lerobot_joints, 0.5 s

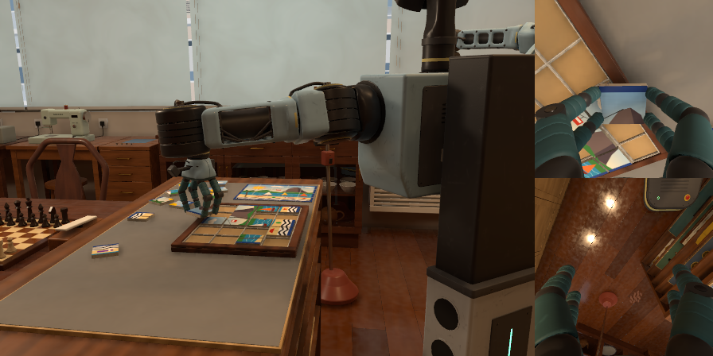R joints -5 120 14 100 -59 92 106, 412 -411 266, 0 0 -100, 0 100 0, 112, tips 19 -66 131, 19 66 131, -19 66 131, -19 -66 131. L joints 73 76 -77 102 -95 88 50, 449 386 61, 0 0 -100, 92 39 0, 50, tips 19 32 130, 19 -34 131, -19 -33 131, -19 33 131. Torso joints 703. Base. Camera -648 709 397, 88 -41 -22, -43 -90 -2
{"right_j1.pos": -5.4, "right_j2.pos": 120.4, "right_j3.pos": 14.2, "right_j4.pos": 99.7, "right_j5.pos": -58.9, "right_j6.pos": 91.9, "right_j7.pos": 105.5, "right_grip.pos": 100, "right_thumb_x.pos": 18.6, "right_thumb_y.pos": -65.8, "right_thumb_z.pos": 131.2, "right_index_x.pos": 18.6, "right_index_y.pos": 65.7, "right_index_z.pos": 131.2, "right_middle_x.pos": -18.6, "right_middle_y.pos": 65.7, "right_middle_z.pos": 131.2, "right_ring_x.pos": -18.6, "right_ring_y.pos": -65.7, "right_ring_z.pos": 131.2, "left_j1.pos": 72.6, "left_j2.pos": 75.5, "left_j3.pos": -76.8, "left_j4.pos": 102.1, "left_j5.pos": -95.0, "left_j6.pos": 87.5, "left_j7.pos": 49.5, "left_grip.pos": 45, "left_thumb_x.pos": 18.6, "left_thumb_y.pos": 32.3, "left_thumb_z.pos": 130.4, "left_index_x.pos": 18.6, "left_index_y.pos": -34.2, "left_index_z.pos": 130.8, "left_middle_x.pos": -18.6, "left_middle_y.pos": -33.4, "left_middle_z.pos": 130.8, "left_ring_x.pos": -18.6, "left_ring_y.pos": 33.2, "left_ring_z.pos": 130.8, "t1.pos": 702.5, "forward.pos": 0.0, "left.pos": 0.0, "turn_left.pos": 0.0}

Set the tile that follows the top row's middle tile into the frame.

{"right_j1.pos": -5.4, "right_j2.pos": 120.3, "right_j3.pos": 14.2, "right_j4.pos": 99.7, "right_j5.pos": -58.9, "right_j6.pos": 91.9, "right_j7.pos": 105.5, "right_grip.pos": 100, "right_thumb_x.pos": 18.6, "right_thumb_y.pos": -65.8, "right_thumb_z.pos": 131.2, "right_index_x.pos": 18.6, "right_index_y.pos": 65.7, "right_index_z.pos": 131.2, "right_middle_x.pos": -18.6, "right_middle_y.pos": 65.7, "right_middle_z.pos": 131.2, "right_ring_x.pos": -18.6, "right_ring_y.pos": -65.7, "right_ring_z.pos": 131.2, "left_j1.pos": 73.2, "left_j2.pos": 66.2, "left_j3.pos": -76.3, "left_j4.pos": 100.3, "left_j5.pos": -96.9, "left_j6.pos": 89.6, "left_j7.pos": 6.3, "left_grip.pos": 32, "left_thumb_x.pos": 18.6, "left_thumb_y.pos": 19.6, "left_thumb_z.pos": 128.0, "left_index_x.pos": 18.6, "left_index_y.pos": -13.4, "left_index_z.pos": 126.8, "left_middle_x.pos": -18.6, "left_middle_y.pos": -12.3, "left_middle_z.pos": 126.0, "left_ring_x.pos": -18.6, "left_ring_y.pos": 13.7, "left_ring_z.pos": 126.8, "t1.pos": 702.5, "forward.pos": 0.0, "left.pos": 0.0, "turn_left.pos": 0.0}
